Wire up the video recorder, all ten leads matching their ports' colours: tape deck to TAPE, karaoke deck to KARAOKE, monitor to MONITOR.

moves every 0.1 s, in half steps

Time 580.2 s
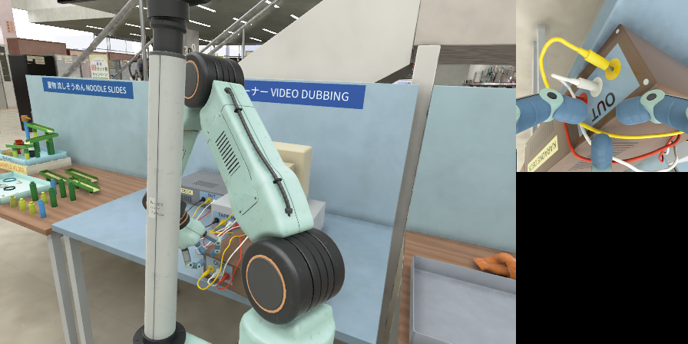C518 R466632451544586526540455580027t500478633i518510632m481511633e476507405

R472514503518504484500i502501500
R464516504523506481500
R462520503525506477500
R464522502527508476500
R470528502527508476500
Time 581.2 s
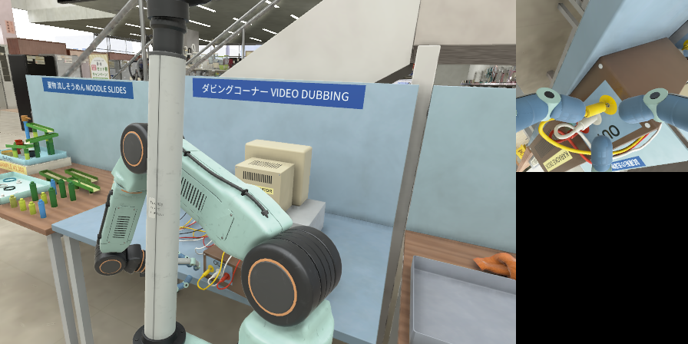C518 R456646453575545547523414546031t500477633i520511632m479512633e447542407

R533522498508502494500t500504498i496498498m504498498
R538514497t500504500i496498500m504498500
R533506498t500504498i495497497m505497497
R523504498t500501501i499499501m501499501
R512502499t500504498i494497497m506497497
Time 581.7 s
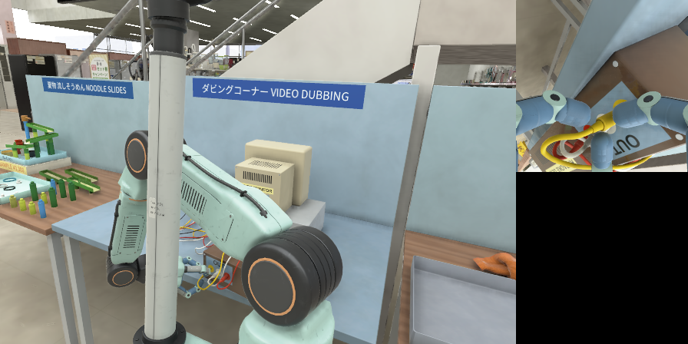C518 R464649453577542548521412543020t500481631i515509631m484509631e448544409

Rt500498501i501501502m499501502
Rt500499501
hold
Rt500505501i497498501m503498501
Rt500505500
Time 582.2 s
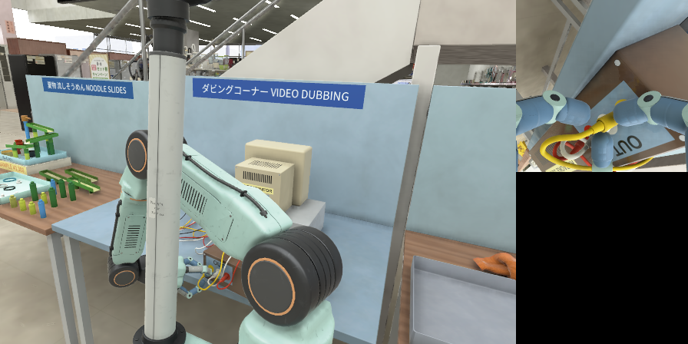C518 R465649453577542548521412543020t500482633i516509633m484509633e448544409

R499500498t500505500i496497500m504497500
Rt500505500i495497500m505497500
Ri499500500m505497500
Rt500502498i495498497m504498497
Rt500507495i489494492m511494492
